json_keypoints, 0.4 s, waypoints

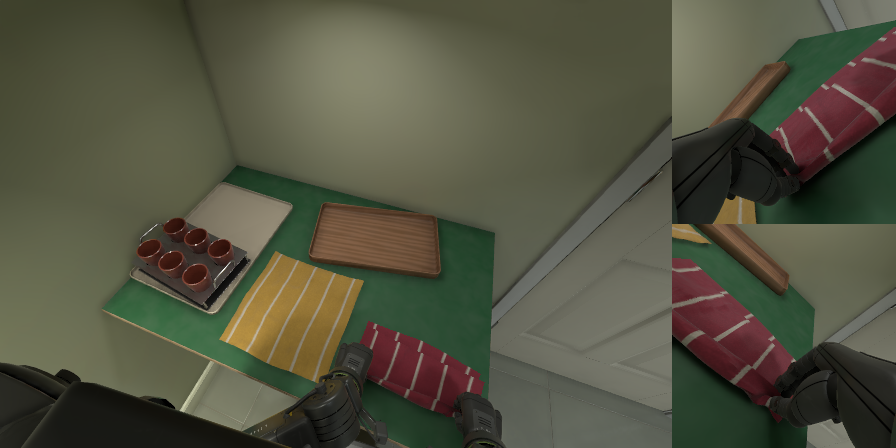R 267 -190 17, 12 -2 -99, 98 -16 12, 0, tips 14 36 103, 19 47 106, 6 47 106, -8 36 47, -18 35 43. L 299 10 17, 12 -2 -99, -98 15 -12, 0, tips 12 -32 104, 19 -44 105, 4 -42 105, -9 -36 47, -18 -35 43. Base. Head 14 50. Camera 125 18 684, 63 16 -76, 25 -97 0
{"right": {"points": [252.9, -188.0, 135.8, 257.5, -188.7, 15.5, 277.1, -191.8, 17.9], "thumb": [13.9, 36.0, 103.1], "index": [19.3, 47.2, 106.2], "middle": [6.2, 47.1, 105.7], "ring": [-8.1, 35.7, 46.9], "little": [-18.5, 35.3, 42.7]}, "left": {"points": [285.2, 12.7, 136.5, 289.6, 12.0, 16.1, 309.2, 8.9, 18.5], "thumb": [12.2, -32.1, 104.2], "index": [19.2, -43.9, 105.3], "middle": [3.7, -42.1, 105.1], "ring": [-8.6, -36.1, 47.0], "little": [-18.2, -34.9, 42.7]}, "base": [0.0, 0.0, 0.000], "head": [0.251, 0.869]}

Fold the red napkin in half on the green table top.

{"right": {"points": [253.0, -188.0, 135.8, 257.5, -188.8, 15.4, 277.1, -191.9, 17.9], "thumb": [14.3, 49.6, 97.4], "index": [17.3, 35.7, 101.9], "middle": [5.0, 38.1, 101.2], "ring": [-8.2, 35.1, 47.4], "little": [-18.2, 35.4, 42.6]}, "left": {"points": [285.1, 13.0, 136.0, 277.3, 14.2, 14.2, 321.2, 7.3, 19.5], "thumb": [7.5, -5.9, 105.7], "index": [18.4, -46.5, 105.3], "middle": [2.9, -45.7, 105.2], "ring": [-8.7, -36.4, 46.9], "little": [-17.6, -34.1, 43.2]}, "base": [0.0, 0.1, 0.000]}
